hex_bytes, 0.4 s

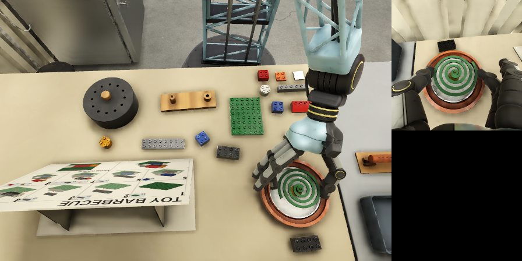R 234 598 99, -15 67 -73, -98 -2 18, 97, tips 0 -63 176, 30 102 173, 0 57 178, -30 100 174. Camera 666, -3 92 39, 100 4 0

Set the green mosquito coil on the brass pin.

7CF800830800800800768800800800800800800800800800800800800
